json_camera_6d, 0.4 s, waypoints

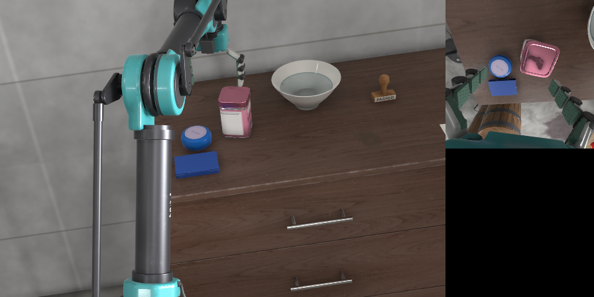R -18 -165 1904, 9 80 60, 98 3 -20, 116. Camera 1174, -10 -79 -60
{"arm": {"position": [-0.018, -0.165, 1.904], "rotation": [0.175, -0.603, 0.778, 0.980, 0.031, -0.196], "gripper": 0.116}}

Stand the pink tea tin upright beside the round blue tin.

{"arm": {"position": [0.027, -0.155, 1.936], "rotation": [0.181, -0.609, 0.772, 0.978, 0.033, -0.204], "gripper": 0.116}}
